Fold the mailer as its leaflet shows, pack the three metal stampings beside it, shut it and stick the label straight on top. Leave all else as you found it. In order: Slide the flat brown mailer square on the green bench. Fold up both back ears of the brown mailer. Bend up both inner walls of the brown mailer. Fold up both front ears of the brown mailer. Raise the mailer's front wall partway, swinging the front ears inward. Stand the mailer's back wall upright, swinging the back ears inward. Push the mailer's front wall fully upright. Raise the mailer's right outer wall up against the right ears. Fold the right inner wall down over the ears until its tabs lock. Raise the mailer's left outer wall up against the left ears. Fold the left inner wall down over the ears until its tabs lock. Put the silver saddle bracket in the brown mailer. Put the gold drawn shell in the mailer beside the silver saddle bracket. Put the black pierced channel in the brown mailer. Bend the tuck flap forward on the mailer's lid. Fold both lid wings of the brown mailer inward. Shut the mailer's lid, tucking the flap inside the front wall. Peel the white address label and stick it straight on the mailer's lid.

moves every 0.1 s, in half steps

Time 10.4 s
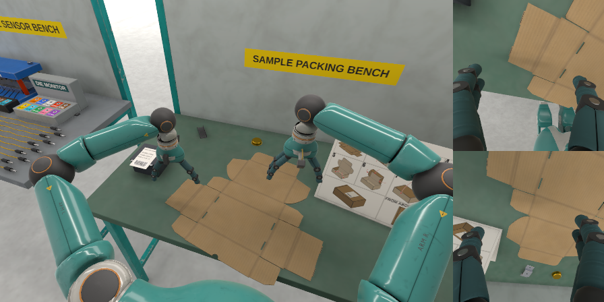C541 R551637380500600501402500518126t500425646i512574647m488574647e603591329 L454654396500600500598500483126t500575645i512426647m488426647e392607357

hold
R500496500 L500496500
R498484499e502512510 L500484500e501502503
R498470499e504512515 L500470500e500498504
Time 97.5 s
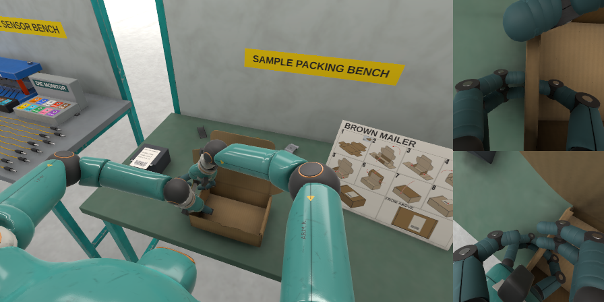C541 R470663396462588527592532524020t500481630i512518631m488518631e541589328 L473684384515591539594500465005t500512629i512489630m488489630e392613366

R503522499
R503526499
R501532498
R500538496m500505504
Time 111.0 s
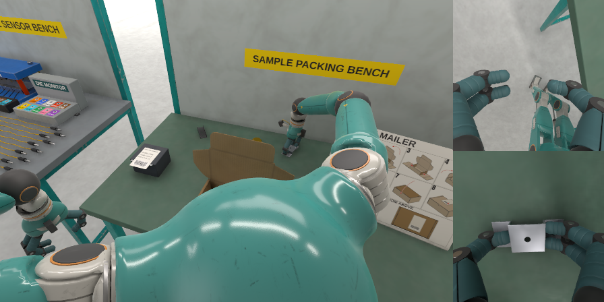C541 R573687470496600503563500578039t500470629i512526630m488526629e589592404 L390649336490599509567500574048t500533629i512468631m488468631e374567264

Rm500490498
hold
R501500498500502500500
R499478497500508500500e504474500
R495450491500514500500
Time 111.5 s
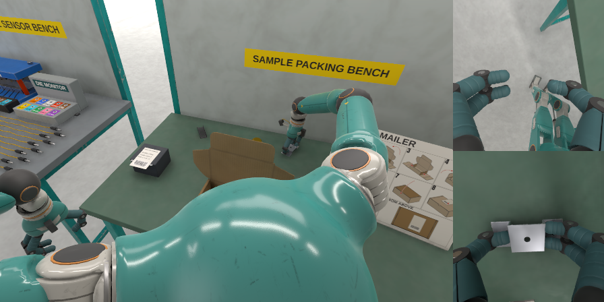C541 R573685469496600503565500576039t500470629i512526630m488526630e590590404 L390649337490599509567500574048t500533629i512468631m488468631e374567264

R482424478500516500500
R470416461498516499500
R462414450498516499500
R461414447498518499500
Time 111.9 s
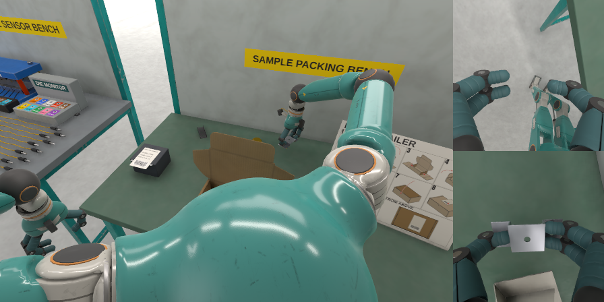C541 R566666461497600504575500567039t500470629i512526630m488526630e597575401 L390649337490599509567500574048t500533629i512468631m488468631e374567264

R461412447498518499500
R460412449500516500500
R459414448500516500500e518448473
R459414448498518499500
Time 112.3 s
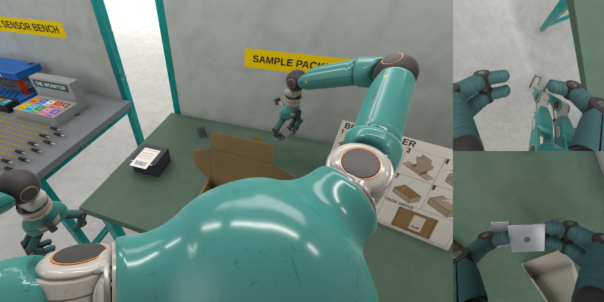C541 R557647450497600505582500557039t500470629i512526630m488526630e602563394 L390649337490599509567500574048t500533629i512468631m488468631e374567264

R459414448498518499500
R459416447497516501500
R460414449497516501500
R460412449498518499500
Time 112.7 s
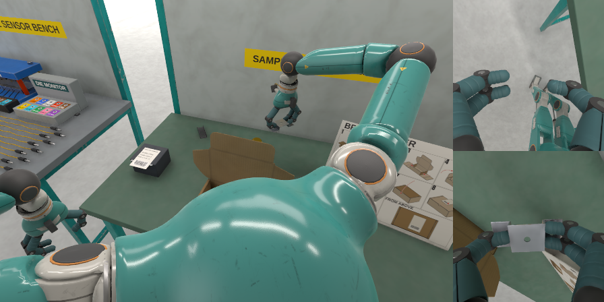C541 R549631440497600504588500547039t500470629i512526630m488526630e605556389 L390649337490599509567500574048t500533629i512468631m488468631e374567264

R459414448498518499500e498464486
R459416448500516500500e494466486
R456420445498516499500e490470488
R455428442498516499500e486470493
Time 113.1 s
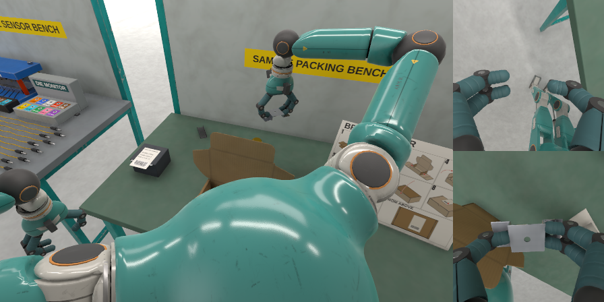C541 R539611427498600504594500534039t500470629i512526630m488526630e604549386 L390649337490599509567500574048t500533629i512468631m488468631e374567264

R450444438498516499500e480468495 Le501500503
R446456433500516500500
R443472425500518500500
R439476421500518500500
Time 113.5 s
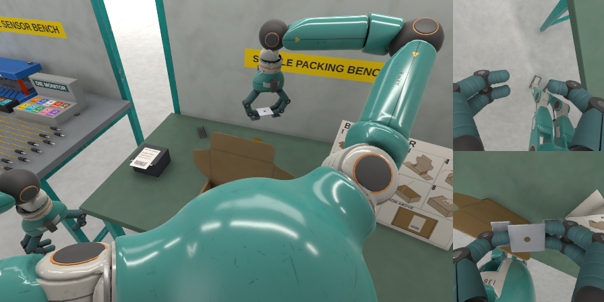C541 R527602412499600505598500522039t500470629i512526630m488526630e599542386 L390649337490599509567500574048t500533629i512468631m488468631e374567264

R436492417498516499500
R434498416500516500500e445464504
R432500415499518502500e445460499
R432500415499518502500e434460499
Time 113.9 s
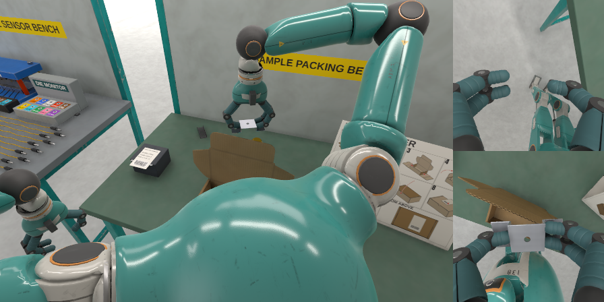C541 R513602394500600505600500510039t500470629i512526630m488526630e588535386 L390649337490599509567500574048t500533629i512468631m488468631e374567264

R436504417500518500500e428466500
R439510421500516500500e428466496
R446524433499516502500e427474495
R453534446499518502500t500511496i500490497m500490496
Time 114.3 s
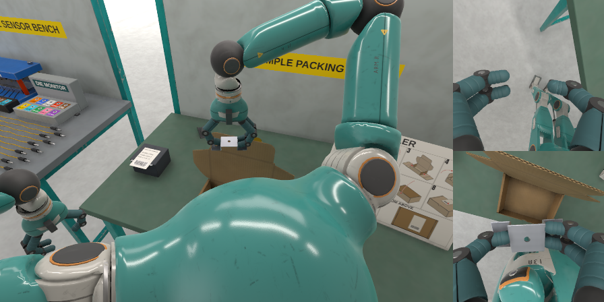C541 R501604379500600505600500499039t500470629i512526630m488526630e572527386 L390649337490599509567500574048t500533629i512468631m488468631e374567264

R464556460500518500500
R473576473500516500500
R481590488499516502500
R488600496499516502500e443526521
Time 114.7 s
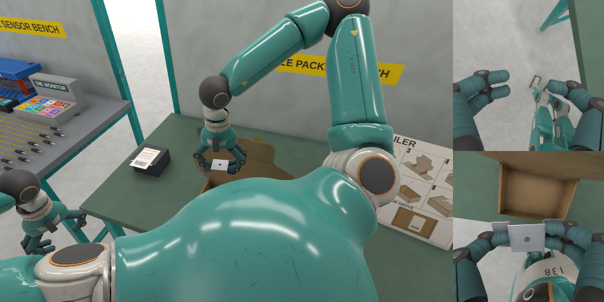C541 R495619373501600505599500486039t500470629i512526630m488526630e558528388 L390649336490599509567500574048t500533629i512468631m488468631e374567265

R491606500500516500500e438528521
R492606503502516501500e433534518
R492604503502518501500e433540518
R493606501502518501500e430552519
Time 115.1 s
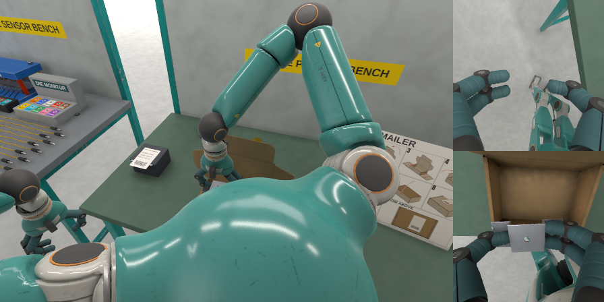C541 R493646373502600505596499472039t500470629i512526630m488526630e544536393 L390649336490599509567500574048t500533629i512468631m488468631e374567264

R491608500499516502500e429558517
R490598502501514503500e438556512
R496562500502510501500
hold
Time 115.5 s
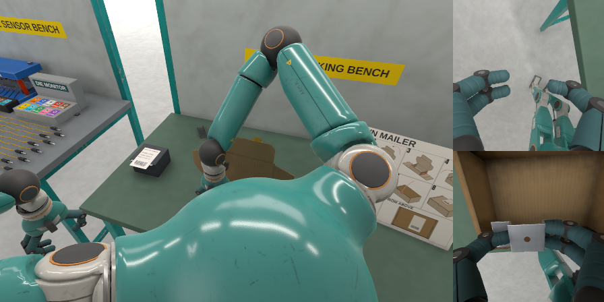C541 R491662373502600505593500464039t500470629i512526630m488526630e531547396 L390649337490599509567500574048t500533629i512468631m488468631e374567264

R500500500
hold
R500506500
R498542499
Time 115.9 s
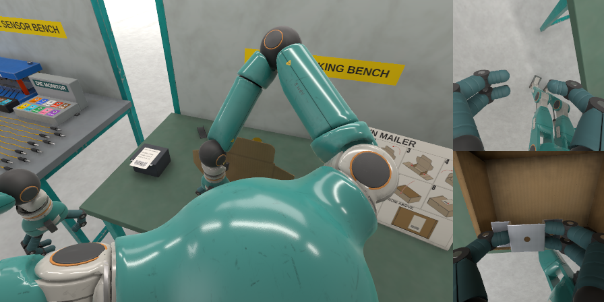C541 R491664374502600505593500464039t500470629i512526630m488526630e531548396 L390649337490599509567500574048t500533629i512468631m488468631e374567264

R497582496
R496594494
R497584496t500509497i500493498m500492497e463570506
R498560499t500503499i500497499m500497499e476550504
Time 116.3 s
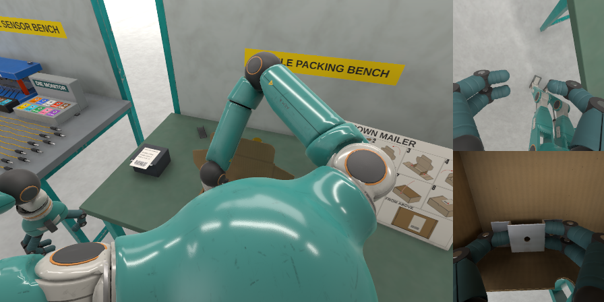C541 R491681373502600505593500464039t500470629i512526630m488526630e523562398 L390649337490599509567500574048t500533629i512468631m488468631e374567265

R499538497t500499500i500501500m500501500e487532503
R500518500t500498500i500502500m500502500e495516502
R500504500t500497500i500503500m500503500
R500498500t500496502i500504500m500504500
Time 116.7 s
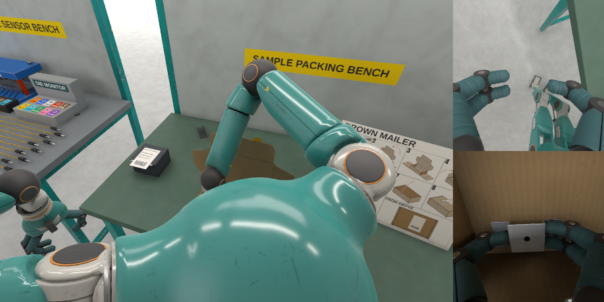C541 R490686372502600505593500464045t500467629i512529631m488528630e521567398 L390649337490599509567500574048t500533629i512468631m488468631e374567265

Ri500505502m500506503
R500498500
R500498500t500498502
hold
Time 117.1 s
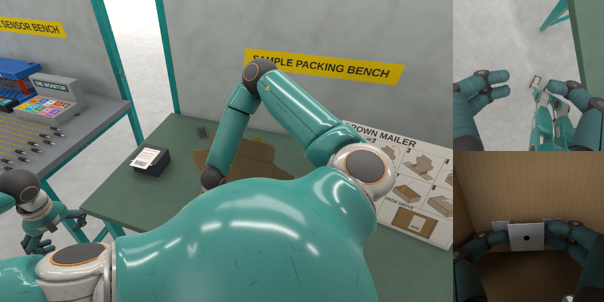C541 R490685372502600505593500464052t500464632i512533633m488533632e521566398 L390649337490599509567500574048t500533629i512468631m488468631e374567264

R500498500t500501500
R502490501t500501500
R500478500t500501501
R500452500500502500500t500501500
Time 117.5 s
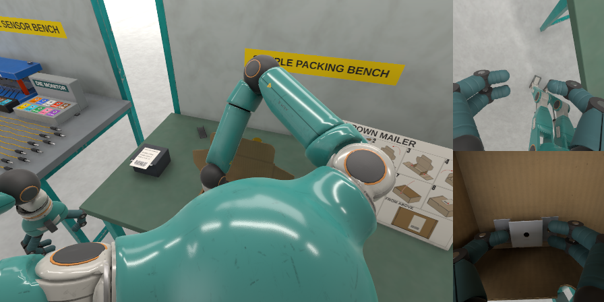C541 R490682372502600505593500464051t500465632i512533633m488534633e522564398 L390649337490599509567500574048t500533629i512468631m488468631e374567264

R500426500e523434489
R500408500e536418486
R500408500e539424484
R500440500
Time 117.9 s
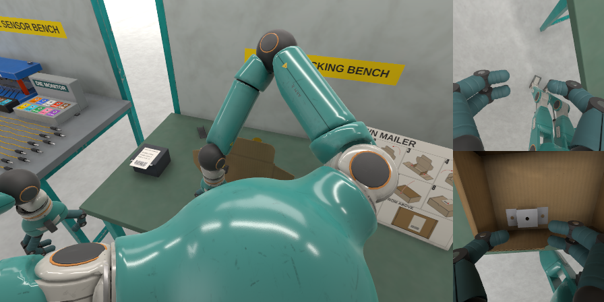C541 R490663373501600505593501463051t500466632i512533633m488534633e529549396 L390649337490599509567500574048t500533629i512468631m488468631e374567264

R500478500
hold
hold
hold
hold
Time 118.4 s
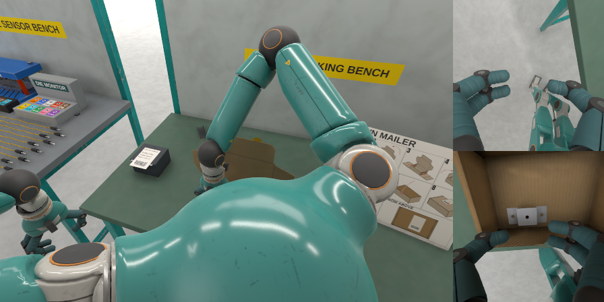C541 R490662372502600505593500463051t500466632i512533633m488534633e530547395 L390649337490599509567500574048t500533629i512468631m488468631e374567265

R502456501500496500500t500496505i500504505m500504505
R501410503502494501500
R501388503503494499500
R502392501501494498500
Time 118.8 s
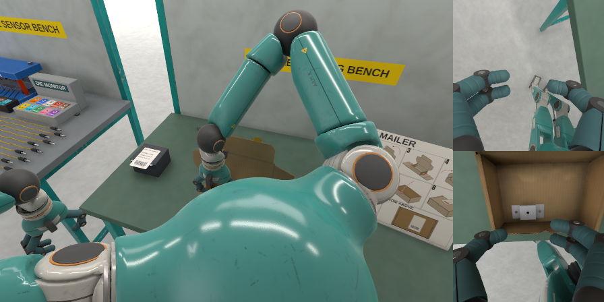C541 R491650373501600506594501466058t500462636i512537637m488537637e539538392 L390649337490599509567500574048t500533629i512468631m488468631e374567264

R499394502501494498500e557446475
R501394503503494499500
R501392503502494501500
R503396504502494501500
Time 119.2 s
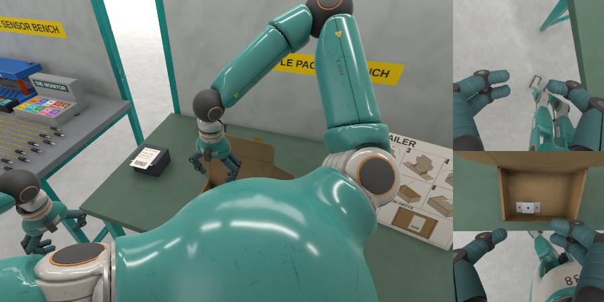C541 R491623373501600508596502471059t500462637i512537637m488538638e552527387 L390649337490599509567500574048t500533629i512468631m488468631e374567265

R505406513503492499500
R509420527501492498500
R516438544501494498500e544494493
R523454558503494499500
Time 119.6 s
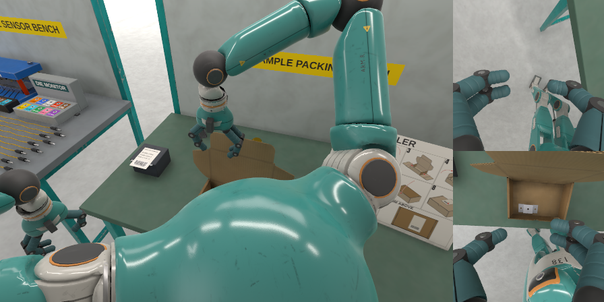C541 R493606379501600509597502476059t500462637i512537637m488538638e562524384 L390649337490599509567500574048t500533629i512468631m488468631e374567264

R530472575503494499500
R534488588503494499500
R536496598503494499500
R537500601503494499500
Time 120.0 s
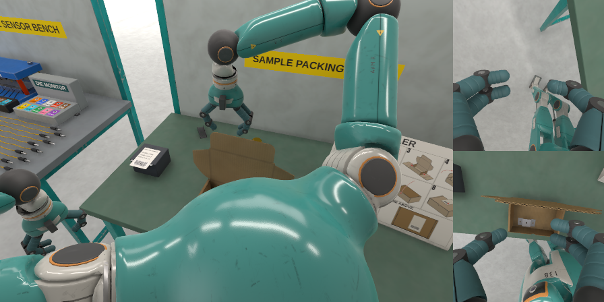C541 R500602397500599511598502480059t500462637i512537637m488538638e573529387 L390649337490599509567500574048t500533629i512468631m488468631e374567265

R539502602503494499500
R540502600504494500500e530524511
R539508597504492500500e524522510
R536516594503492499500e518524513
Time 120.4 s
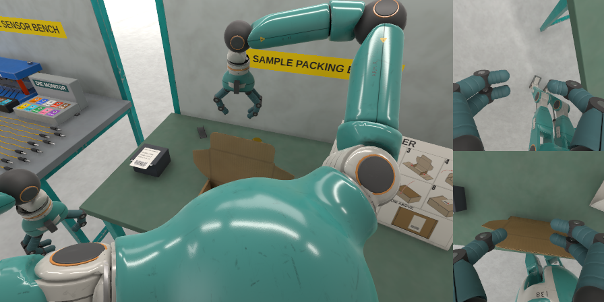C541 R509603418500599513599502485059t500462637i512537637m488538638e580535390 L390649337490599509567500574048t500533629i512468631m488468631e374567265

R533530587503494499500
R531542582504494500500
R529558577504494500500
R529568572503494499500
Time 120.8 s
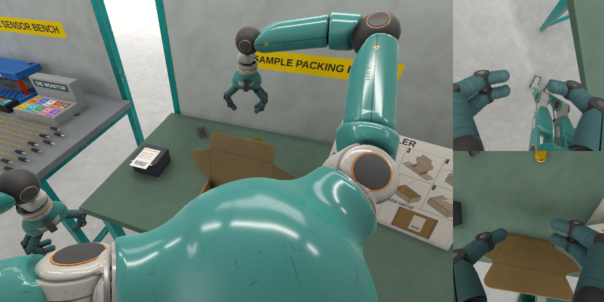C541 R515610435500599514599502490059t500462637i512537637m488538638e581542394 L390649337490599509567500574048t500533629i512468631m488468631e374567264

R527576567503492499500
R525580566504492500500e494536522
R525582566504494502500
R525580566504494502500
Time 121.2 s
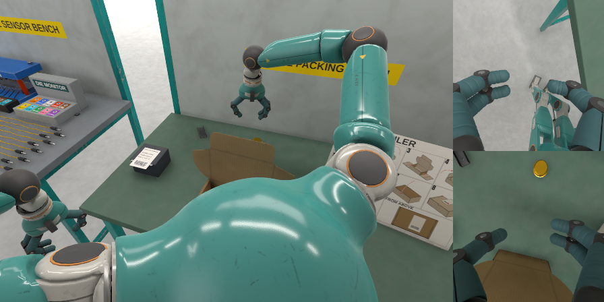C541 R521626449500599516600501495059t500462637i512537638m488538638e580551400 L390649337490599509567500574048t500533629i512468631m488468631e374567264

R525582566503494499500
R524580565503494499500
R524582565504494500500
R525582566504494500500
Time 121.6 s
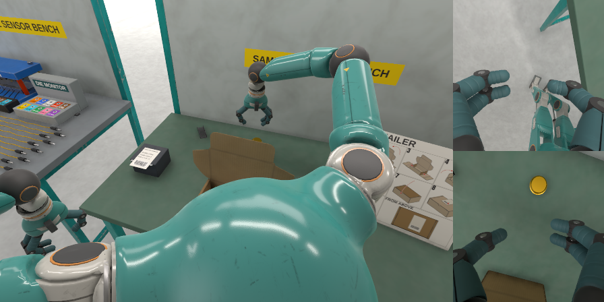C541 R528646465499598518600501500059t500462637i512537638m488538638e577563405 L390649337490599509567500574048t500533629i512468631m488468631e374567264

R527582567503492499500
R525580566503492499500
R524582565504494500500
R522576560504494500500
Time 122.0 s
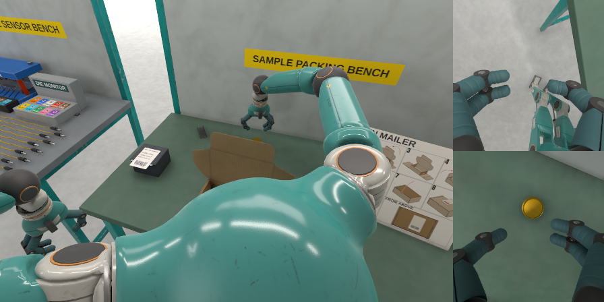C541 R534663480499598519600500505059t500462637i512537637m488538638e570579409 L390649337490599509567500574048t500533629i512468631m488468631e374567264

R515548538
hold
R501498503
hold
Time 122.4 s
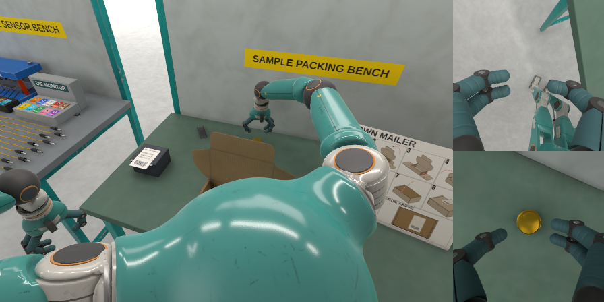C541 R536669485498598520600500507059t500462637i512537638m488538638e567586410 L390649337490599509567500574048t500533629i512468631m488468631e374567264

R500506500
R499530502
R498554504
R498560504
